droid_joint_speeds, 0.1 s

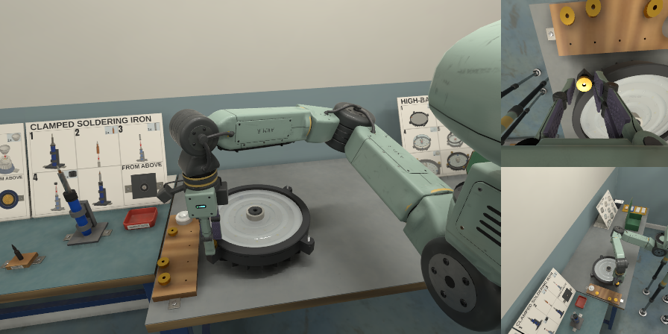R joints 1 102 -77 112 -74 98 28, 467 367 101, 0 0 -100, 100 -7 0, 32. Torso joints 588. Base. Camera 51 324 493, 88 -11 -47, -14 -99 -4

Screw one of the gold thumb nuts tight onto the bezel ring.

[0.02, 0.07, -0.03, 0.01, 0.04, -0.05, -2.19, 0.73, -0.005, 0.000, 0.000, 0.00]
